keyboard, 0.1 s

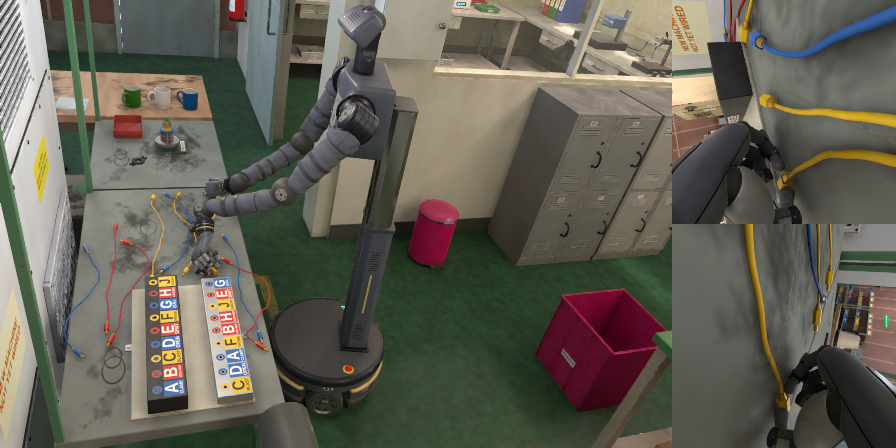R -314 1239 1968, 1 64 77, -99 10 -7, 7, tips 17 31 106, 18 64 108, 6 43 74, -10 40 66, -22 39 59. L -239 1240 1476, 67 64 -36, 54 -10 84, 9, tips 17 -29 107, 18 -62 108, 6 -43 74, -10 -40 66, -22 -39 60. Base. Camera 1237, 8 55 83, 99 -14 0

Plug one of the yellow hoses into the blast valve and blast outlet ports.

R> x3 L> x2
